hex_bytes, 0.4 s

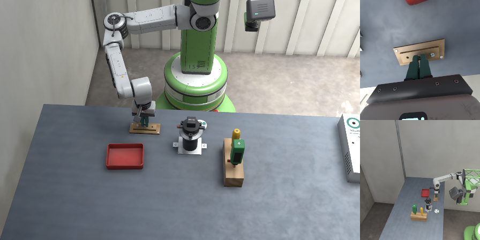R -128 1449 1132, 1 100 0, -100 1 4, 8. Base. Camera 2344, 1 78 62, 100 -2 0

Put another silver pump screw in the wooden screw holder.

803800806800800800C1E800800800
